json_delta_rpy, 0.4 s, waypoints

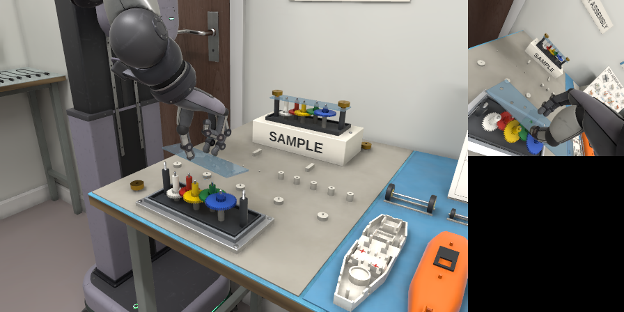R 457 -246 117, -3 -1 -100, 29 96 -1, 24, tips 13 18 104, 20 51 104, 6 58 105, -8 36 48. Base. Camera 822 -649 342, -55 73 -40, 80 60 0

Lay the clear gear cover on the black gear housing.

{"arm": {"position": {"x": 0.2, "y": 0.2, "z": -19.8}, "rotation": {"roll": 0.4, "pitch": 0.3, "yaw": 14.2}, "grip": 0.11, "thumb": {"thumb_x": 0.4, "thumb_y": 8.3, "thumb_z": -1.7}, "index": {"index_x": -0.3, "index_y": 0.7, "index_z": 0.5}, "middle": {"middle_x": -0.4, "middle_y": -6.4, "middle_z": -2.0}, "ring": {"ring_x": 0.0, "ring_y": -0.7, "ring_z": 0.7}}, "base": {"forward": -0.2, "left": 0.0, "turn_left": 0.0}}
